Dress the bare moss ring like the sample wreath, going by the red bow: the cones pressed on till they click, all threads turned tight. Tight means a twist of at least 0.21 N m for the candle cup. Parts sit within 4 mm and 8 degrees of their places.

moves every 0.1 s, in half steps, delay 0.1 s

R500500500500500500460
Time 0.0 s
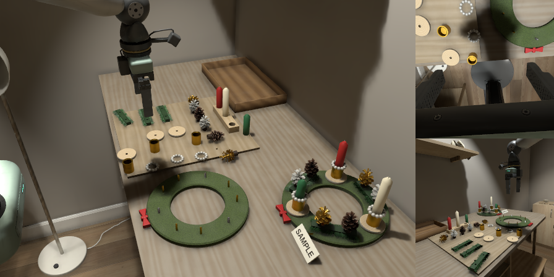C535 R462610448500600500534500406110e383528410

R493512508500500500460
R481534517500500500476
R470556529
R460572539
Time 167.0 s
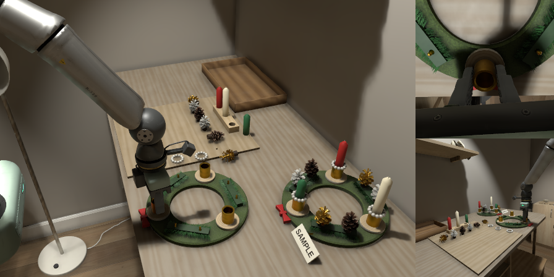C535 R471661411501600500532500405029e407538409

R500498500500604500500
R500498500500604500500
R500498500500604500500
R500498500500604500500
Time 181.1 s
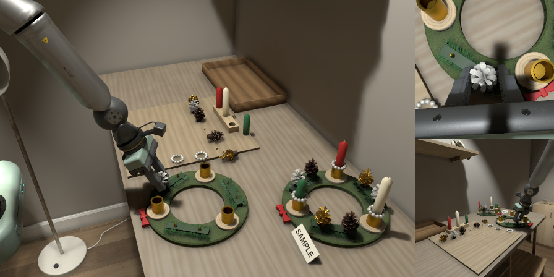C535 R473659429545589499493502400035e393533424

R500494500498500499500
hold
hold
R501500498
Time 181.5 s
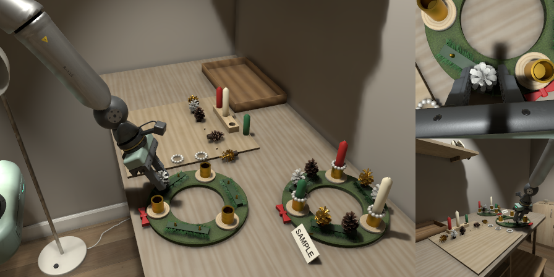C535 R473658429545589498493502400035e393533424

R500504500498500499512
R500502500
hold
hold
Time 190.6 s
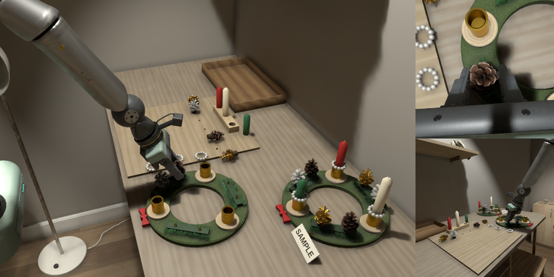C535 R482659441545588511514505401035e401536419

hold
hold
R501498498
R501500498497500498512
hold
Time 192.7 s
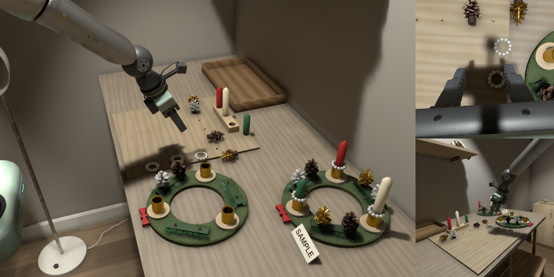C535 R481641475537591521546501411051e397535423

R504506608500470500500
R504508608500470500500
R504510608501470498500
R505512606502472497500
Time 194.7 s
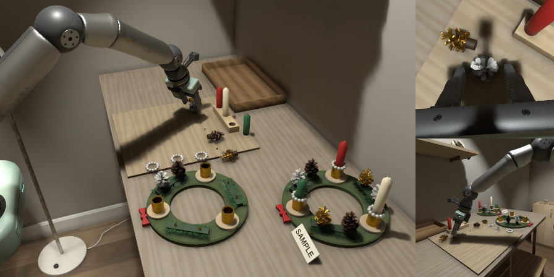C535 R487660532525590537583500445051e421565448

R505516507
hold
hold
R500500500500500500473
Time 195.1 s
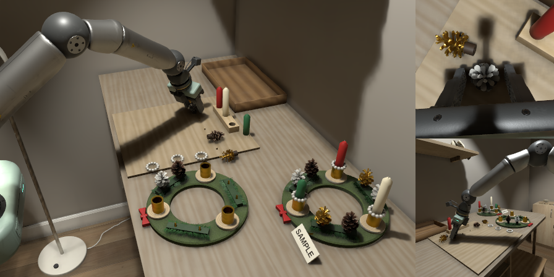C535 R488663534525590537583500445051e423568450

R500500500
hold
hold
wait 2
R500486500
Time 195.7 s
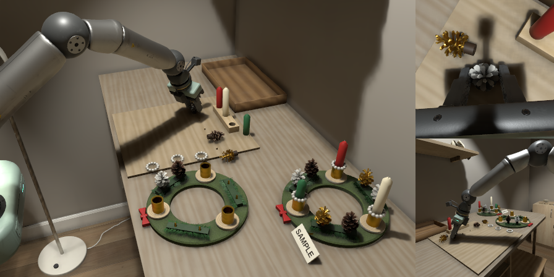C535 R488663534525590537583500445037e423568450

R500472496
R504466480
R512468461
R521468434
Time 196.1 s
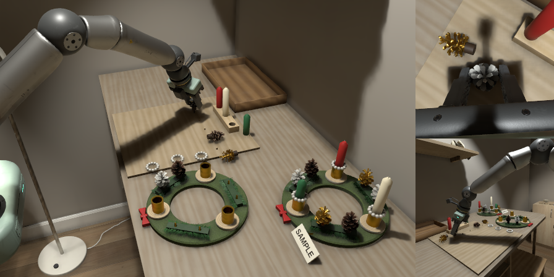C535 R488659532525590537583500445037e422565448

R527474410
R531478398
R530484397
R530486397
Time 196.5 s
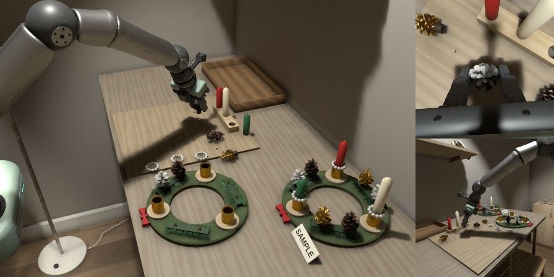C535 R494653513525589537583500445037e423557435

R532488397
R532490397
R531490398
R531492398
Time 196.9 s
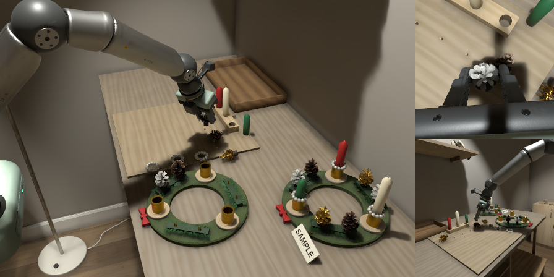C535 R500650490525589537583500445037e424553419

R532494397
R530496396
R531496398
R531498398
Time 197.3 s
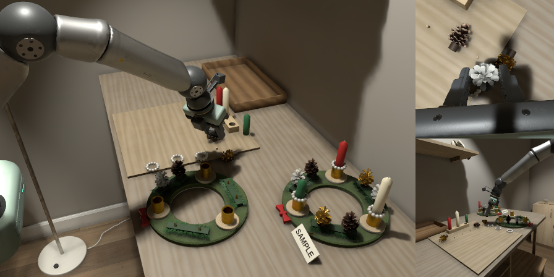C535 R507648467525590537583500445037e425551404

R531500398e505510434
R532502397500502500500
R530506396
R530510400
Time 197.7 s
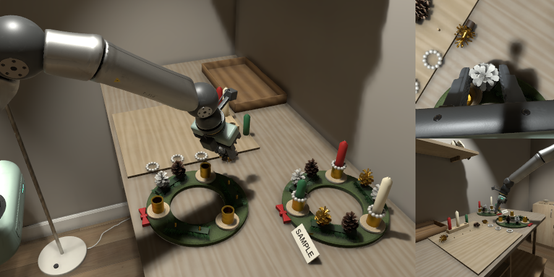C535 R514648444525590537583500444037e426553390

R530514405
R522520428
R514522455
R507522479
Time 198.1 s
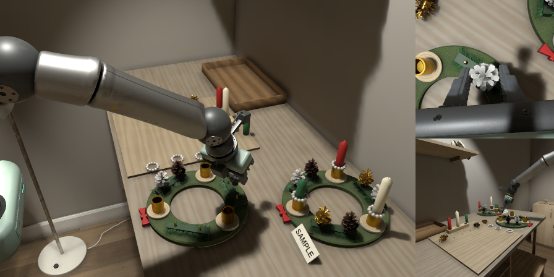C535 R519651424525589537583500444037e428557379

R502518492
R500510500
R499504502
hold
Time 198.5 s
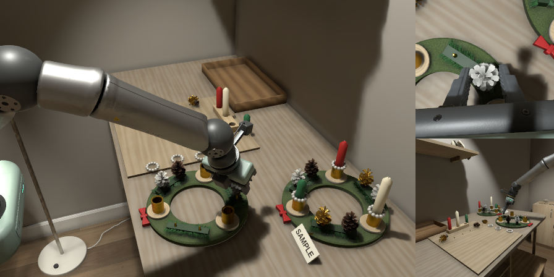C535 R520655421525590537583500444037e429560378

hold
R499502502
R499506502
R500512500
R500514500
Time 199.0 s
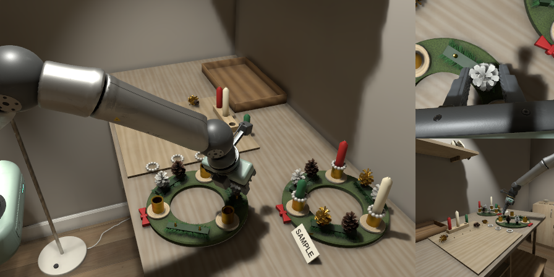C535 R520656422525590537583500444037e429560378

R500514500
R500516500
R500518500
R500516500
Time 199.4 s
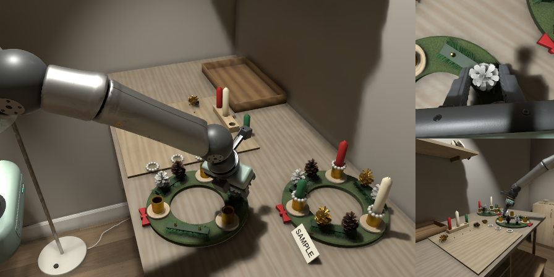C535 R520659422525590537583500444037e430561378

R500522500
R500526500
R499528502
hold
hold
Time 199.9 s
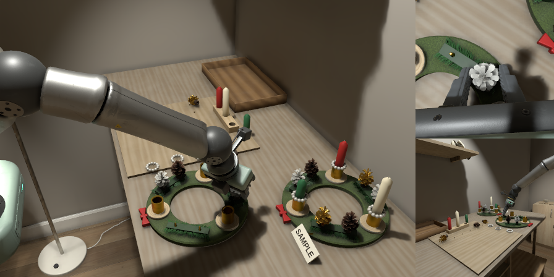C535 R520659421526589537583499444037e430561377

R499516502
R500504500
R499498502
R499492502
hold
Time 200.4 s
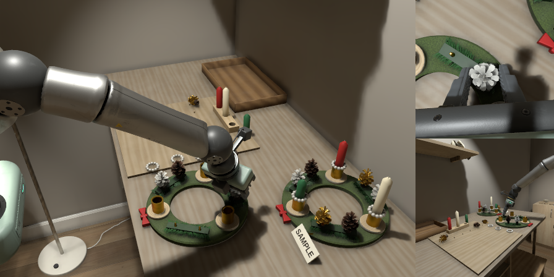C535 R520659421525589537583500444037e430561377

R500492500
hold
hold
R500496500
R500500500500500500510
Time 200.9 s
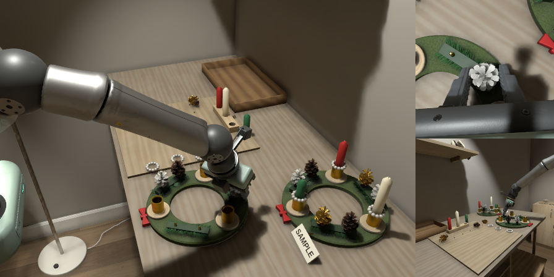C535 R520659422525590537583499444037e430561378

hold
R500500500
hold
hold
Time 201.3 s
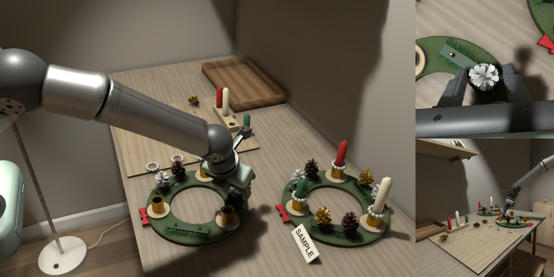C535 R520659422525590537583499444047e430561378

hold
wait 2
R497476496
R495450493
R495434493502502501500
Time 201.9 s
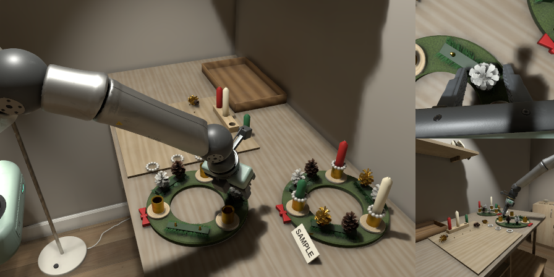C535 R520657421525590537583500444047e429560378

R495434497503508504503
R491446509509530509500
R488462521516552513500
R488478525518560517500
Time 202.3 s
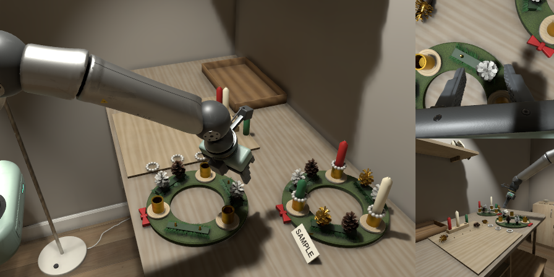C535 R518643421526589537576504435050e423553380

R490488526520562518500
R493496526520562518500
R490500526520562518500
R490502526523562517500
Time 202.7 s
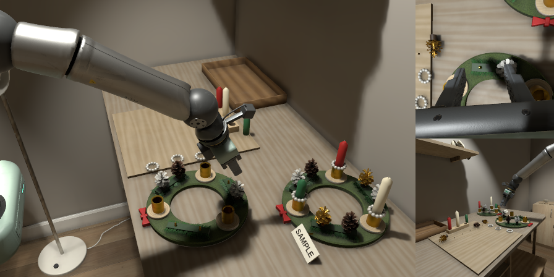C535 R516640427532588536537524410050e419547387

R490502526525562516500
R490504526525560516500
R491506529524560518500
R492506527525560516500
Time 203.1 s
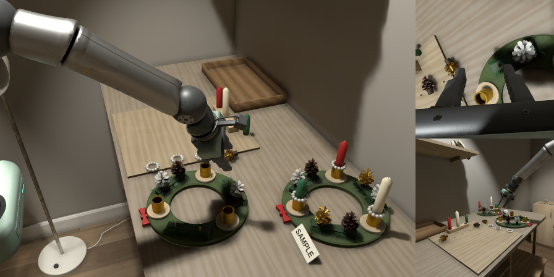C535 R514641433538585535489542410050e416544394

R492508527528560516500
R492508527530560517500
R492510527530558517500
R492510527530558517500
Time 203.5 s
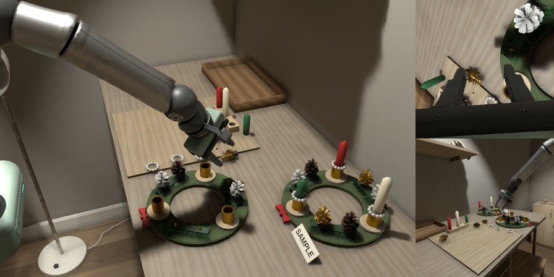C535 R512642439544583534446555437050e414542401

R492510527530558517500
R492512530532556516500
R493512528532556516500
R493514528534556517500
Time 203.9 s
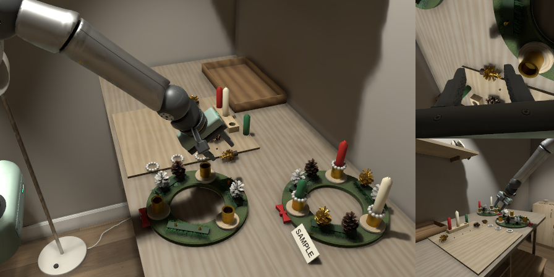C535 R510644445549581534420556481050e413541407

R492514530535556515500
R493516528535556515500
R494516531535554515500
R494518531538552514500
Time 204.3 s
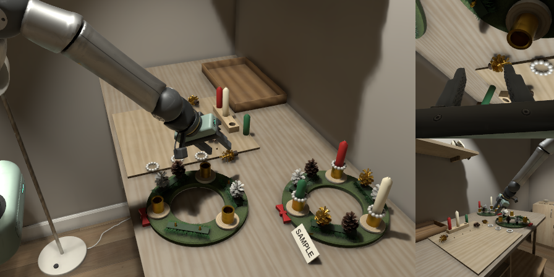C535 R509648452554578533416544532050e414542410

R495518529538554514500
R500520530540554515500
R501522535540550515500
R509522525533542511500
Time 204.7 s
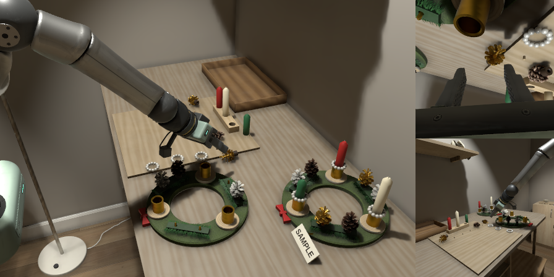C535 R508652459559575532435520573050e420547401

R509522525526530507500
R506514517514516503500
R503504502504504500500
R499500502
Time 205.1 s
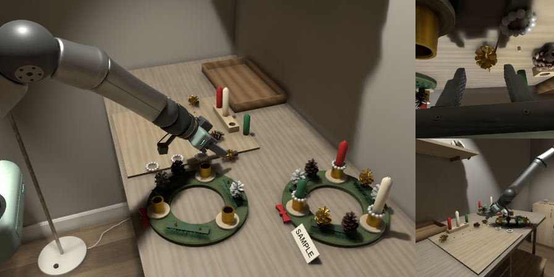C535 R510657464562572531455500589050e429555393

hold
hold
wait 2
R499500502
hold
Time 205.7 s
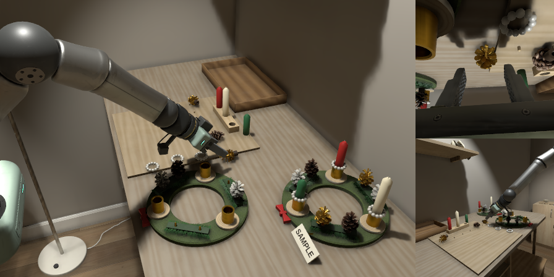C535 R510657464562572532454500589050e429555393

hold
hold
R504506505500510500500
R510514510500518500500
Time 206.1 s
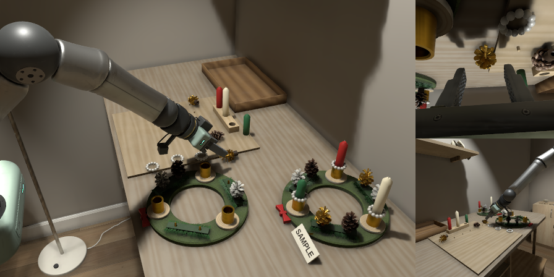C535 R510657464562572531455500589050e429555393

R521526516500512500500
R529534514
R531534510
R525530512
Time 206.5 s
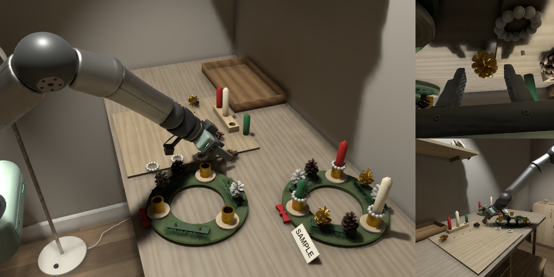C535 R515663467564572526462500592050e434561397

R514516508
hold
R501500498
R501502498500500500474
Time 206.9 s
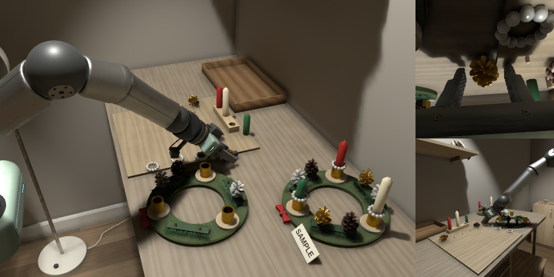C535 R517666468564572527462500592050e437565398

R500500500
hold
hold
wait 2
R500492500
